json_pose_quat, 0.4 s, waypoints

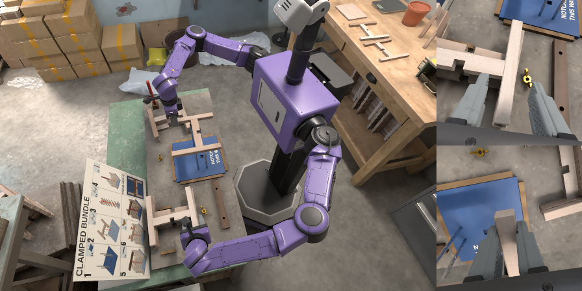R 503 -149 228, 0 0 -100, -17 -98 0, 21. L 569 269 140, -9 -74 -67, -99 12 1, 50. Base. Camera 567 557 1042, -19 -52 -83, -93 38 -2
{"right": {"position": [0.503, -0.149, 0.228], "rotation": [0.000, 0.996, -0.088, 0.002], "gripper": 0.021}, "left": {"position": [0.569, 0.269, 0.140], "rotation": [0.306, 0.607, -0.683, 0.267], "gripper": 0.050}, "base": [0.000, 0.000, 0.000]}

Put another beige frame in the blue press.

{"right": {"position": [0.502, -0.149, 0.199], "rotation": [-0.001, 0.996, -0.091, 0.000], "gripper": 0.000}, "left": {"position": [0.567, 0.264, 0.101], "rotation": [0.305, 0.603, -0.687, 0.268]}}
